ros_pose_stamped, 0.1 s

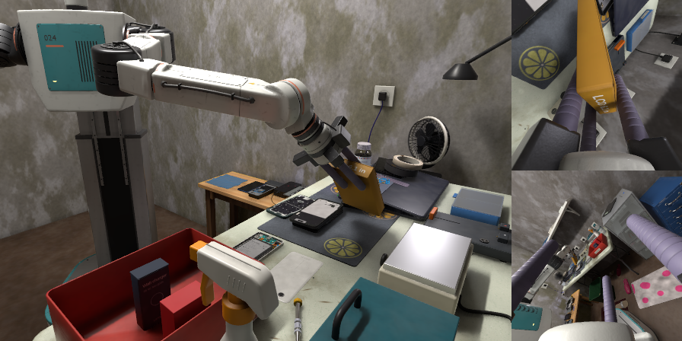R 544 -477 387, 65 75 -7, 75 -66 -8, 116. L 576 730 158, -11 71 -70, -44 60 67, 44. Camera 1222 437 396, -95 10 -31, 11 99 1
right_pose: {position: {x: 0.5437, y: -0.4765, z: 0.3869}, orientation: {x: -0.676, y: -0.277, z: -0.609, w: 0.308}}
right_gripper: {position: 0.1160}
left_pose: {position: {x: 0.5757, y: 0.7300, z: 0.1578}, orientation: {x: -0.227, y: 0.893, z: 0.386, w: 0.039}}
left_gripper: {position: 0.0442}

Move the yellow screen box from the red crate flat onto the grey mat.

right_pose: {position: {x: 0.5439, y: -0.4767, z: 0.3868}, orientation: {x: -0.676, y: -0.278, z: -0.609, w: 0.308}}
left_pose: {position: {x: 0.5671, y: 0.7426, z: 0.1318}, orientation: {x: -0.254, y: 0.872, z: 0.416, w: 0.044}}
left_gripper: {position: 0.0413}
